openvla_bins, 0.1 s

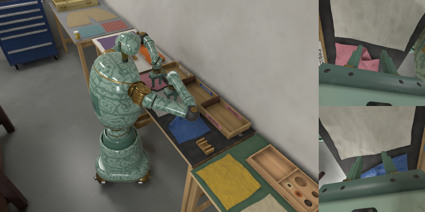R 89 -36 1609, 0 74 67, 86 -34 38, 46. L -19 -165 1743, -1 73 68, -86 35 -38, 46. Base. Camera 1155, 1 -73 -68

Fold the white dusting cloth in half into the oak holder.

129 139 136 130 127 128 107 129 139 135 128 128 128 106 128 128 128
